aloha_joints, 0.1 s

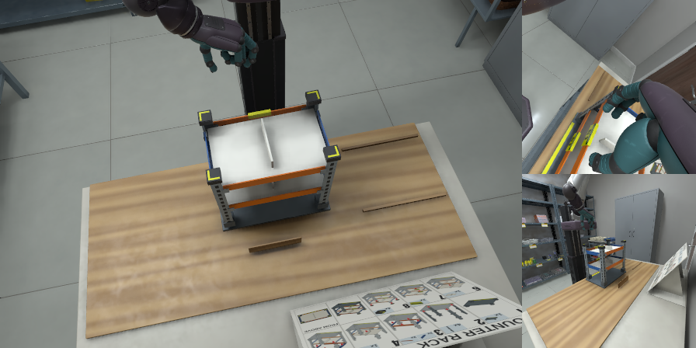R joints 3 36 -45 115 -132 -81 12, 333 -123 394, 1 2 -100, -4 100 2, 56, tips 15 12 125, 24 82 125, 6 82 126, -10 41 67, -21 39 60. Torso joints 973. Base. Camera 932 -136 992, -47 4 -88, 19 98 -5
[0.057, 0.633, -0.782, 2.003, -2.300, -1.414, 0.207, 0.58, 0.015, 0.012, 0.125, 0.024, 0.082, 0.125, 0.006, 0.082, 0.126, -0.010, 0.041, 0.067, -0.021, 0.039, 0.060, 0.973, 0.000, 0.000, 0.000]

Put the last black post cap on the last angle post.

[0.033, 0.565, -0.817, 2.087, -2.346, -1.396, 0.195, 0.58, 0.015, 0.012, 0.125, 0.024, 0.083, 0.125, 0.006, 0.083, 0.126, -0.010, 0.041, 0.067, -0.021, 0.039, 0.060, 0.973, 0.000, 0.000, 0.000]
